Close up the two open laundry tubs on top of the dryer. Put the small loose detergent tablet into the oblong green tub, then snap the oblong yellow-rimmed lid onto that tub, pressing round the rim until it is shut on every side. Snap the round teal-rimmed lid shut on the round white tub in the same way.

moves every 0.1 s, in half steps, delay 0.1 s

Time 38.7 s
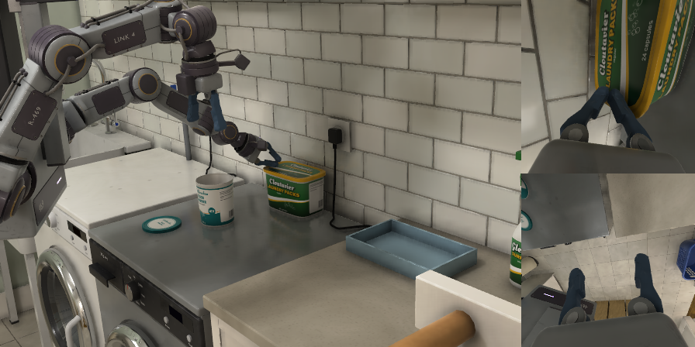C518 R469572552502599510565506424072e412531527 L505638703576558528446581480000e418570665

L513472417
L520492398
L517512405
L508534441
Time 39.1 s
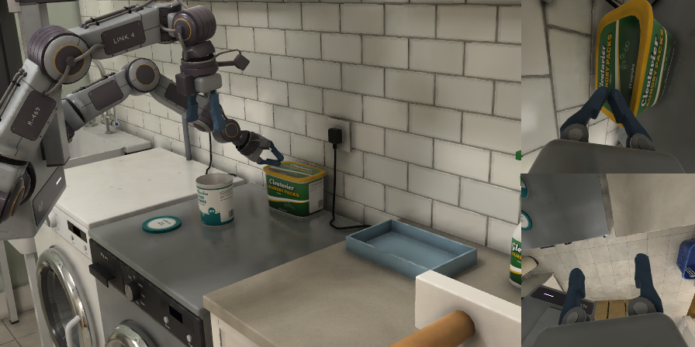C518 R469571551502599510565506424072e412531527 L507634690576559528445581479000e419563661

L502546472
L499538492
L499522496
L496500497
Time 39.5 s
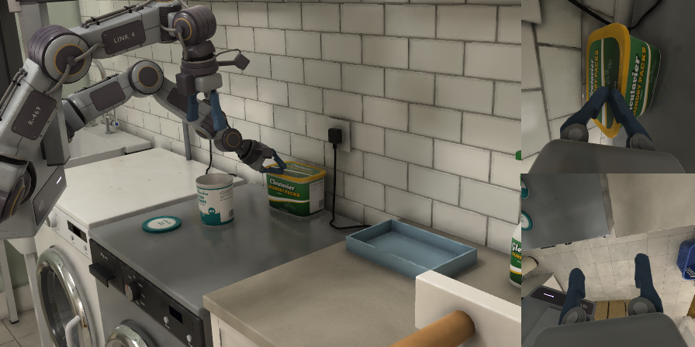C518 R469571552503599510565506424072e412531527 L508638685577557529446582480000e422564658

L505478495
L541470483
L580472473
L598492465
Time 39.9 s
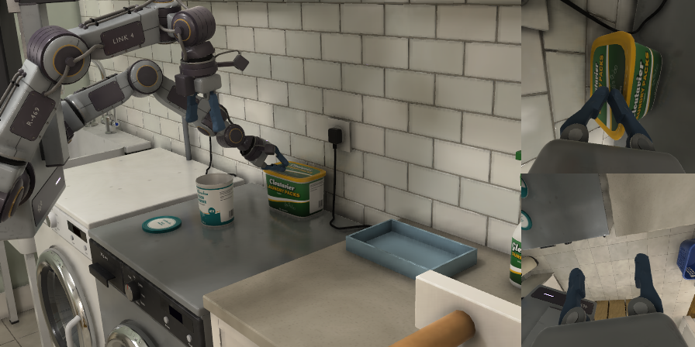C518 R468572551502599510565506424072e412531527 L511635683576559528445581480000e422564657

L588510464
L554532475
L524546487
L505538497
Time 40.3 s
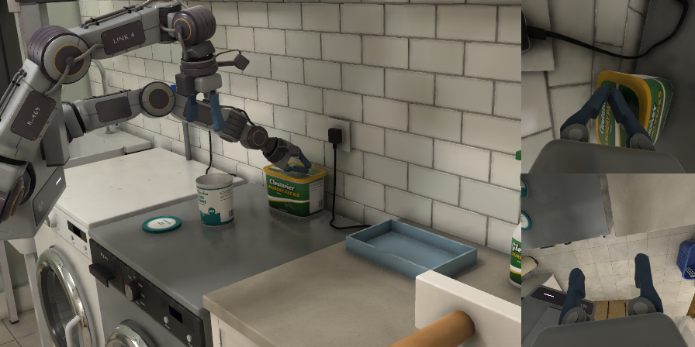C518 R469571551503599510565506424072e412531527 L525637678576559528445581479000e430576648

L498520500
L496492499
L494460499
L481442493
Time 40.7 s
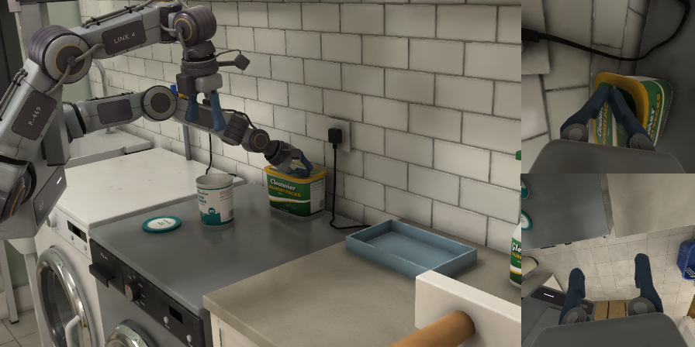C518 R469572552502599510565506424072e412531527 L525637678576559528445581479000e430579648

L469436492
L458446486
L454454484e469422506
L465470487e478446501
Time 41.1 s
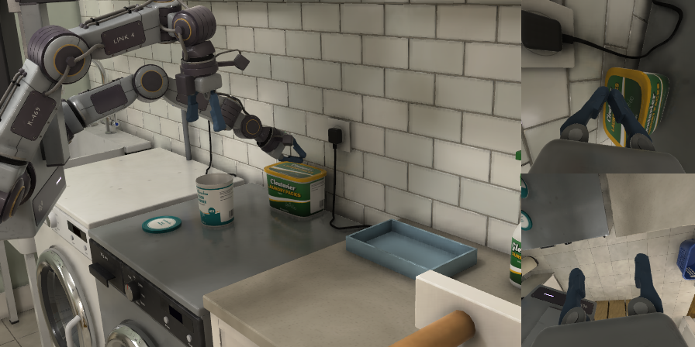C518 R469572551502599510565506424072e412531527 L520627676576558528445581480000e427566650

L482484496
hold
hold
hold
B499498504
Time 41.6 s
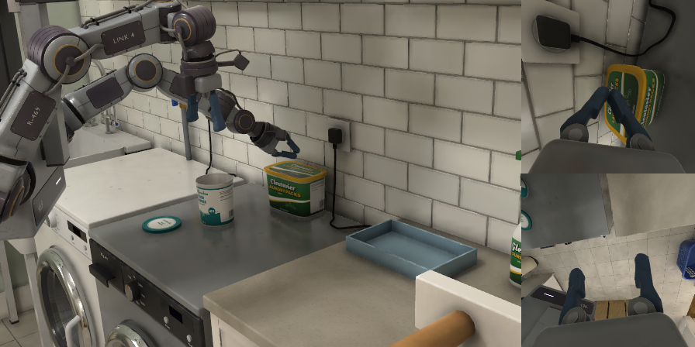C518 R469571551502599510565506424072e412531527 L517624675576559528445581479000e424559650

B496495514
B493489528
B490483543
B488479555
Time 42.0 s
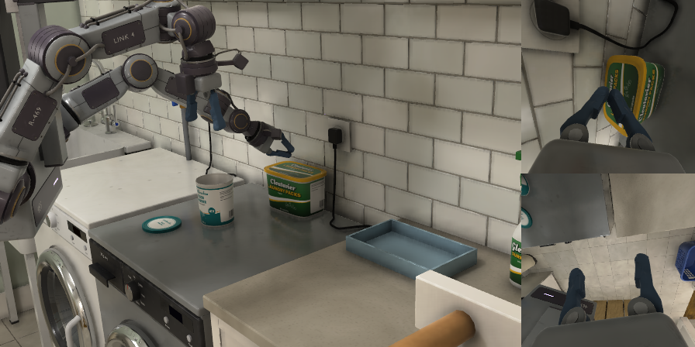C518 R468571554502599510568506427072e412531527 L511624679575559531446581477000e419559650

B486475565
B484473571
B484471573
B484472572
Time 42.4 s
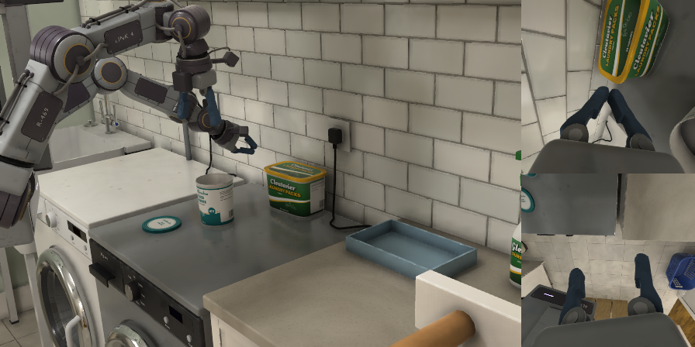C518 R464571562500599510580506441072e414531526 L483624693568559544451581468000e399559648

B485474568
B487477560
B489481550
B492486537
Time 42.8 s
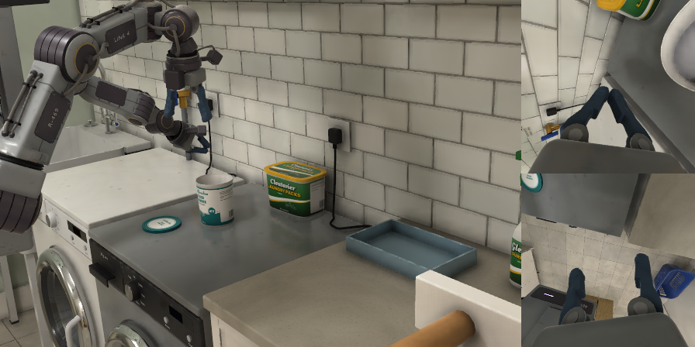C518 R458572570498599510590506458072e416531525 L450624702557559557458581459000e376559641

B495491522
hold
hold
hold
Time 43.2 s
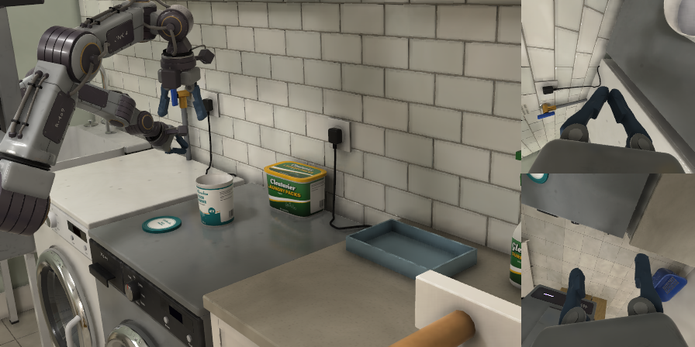C518 R455572573497599510593506465072e417531524 L438624704553559561462581456000e369559638

hold
hold
L491516481500516502530
L481530461497532504500
